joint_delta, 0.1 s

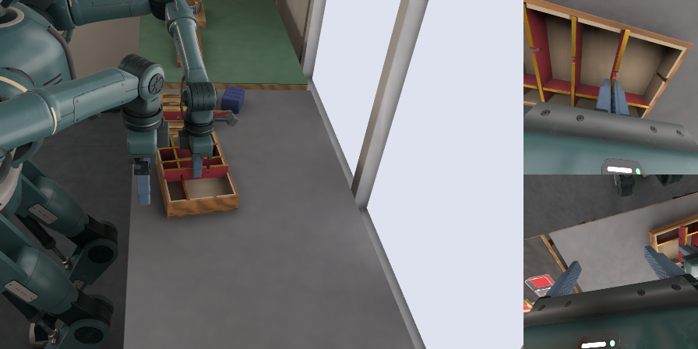R joints -13 120 31 130 -58 82 -130, 312 -275 249, 0 0 -100, 0 100 0, 110. L joints 100 6 -114 90 -78 67 87, 424 -25 59, -2 -1 -100, 14 -99 0, 4. Torso joints 355. Base. Camera 351 -1081 918, 17 76 -63, 99 -14 10

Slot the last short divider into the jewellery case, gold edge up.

R500501500499500500500500 L495494483506482480515496 B500500500
